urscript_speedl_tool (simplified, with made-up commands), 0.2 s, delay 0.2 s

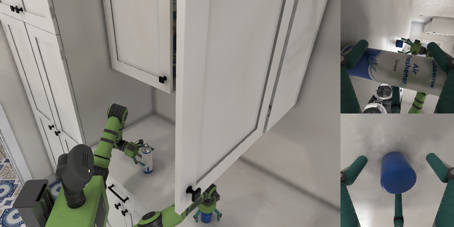R 169 1063 752, 9 98 16, -3 -16 99, 102. L -119 1002 1069, 89 22 -40, 38 -84 38, 102. Camera 1089, 0 55 84, 100 0 0

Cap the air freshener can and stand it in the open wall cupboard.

right: speedl(in_tool([-0.002, -0.002, 0.001, 0.00, 0.00, 0.00]), a=5)
right: rq_move(100)
left: speedl(in_tool([0.004, -0.002, 0.001, 0.00, 0.00, 0.00]), a=5)
left: rq_move(100)
